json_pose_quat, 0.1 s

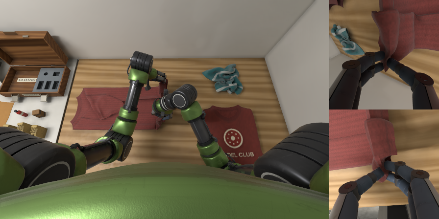R 334 11 136, 0 4 -100, -7 -100 -4, 0, tips 0 -7 144, 12 8 145, -12 8 147. L 542 13 136, 19 -59 -79, 22 81 -55, 2, tips 0 13 144, 12 -6 147, -12 -6 147. Base. Head 0 68. Camera 90 0 827, 37 0 -93, 0 -100 0
{"right": {"position": [0.334, 0.011, 0.136], "rotation": [0.022, -0.999, 0.034, 0.000], "gripper": 0.000, "thumb": [0.000, -0.007, 0.144], "index": [0.012, 0.008, 0.145], "middle": [-0.012, 0.008, 0.147]}, "left": {"position": [0.542, 0.013, 0.136], "rotation": [0.128, 0.078, 0.942, -0.301], "gripper": 0.002, "thumb": [0.000, 0.013, 0.144], "index": [0.012, -0.006, 0.147], "middle": [-0.012, -0.006, 0.147]}, "base": [0.000, 0.000, 0.000], "head": [-0.002, 1.185]}

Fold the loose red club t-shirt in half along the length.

{"right": {"position": [0.334, 0.034, 0.157], "rotation": [0.026, -0.999, 0.030, 0.001], "thumb": [0.000, 0.019, 0.128], "index": [0.012, -0.012, 0.135], "middle": [-0.012, -0.016, 0.135]}, "left": {"position": [0.543, 0.035, 0.156], "rotation": [0.157, 0.074, 0.929, -0.327], "gripper": 0.000, "thumb": [0.000, -0.014, 0.129], "index": [0.012, 0.017, 0.134], "middle": [-0.012, 0.017, 0.134]}}
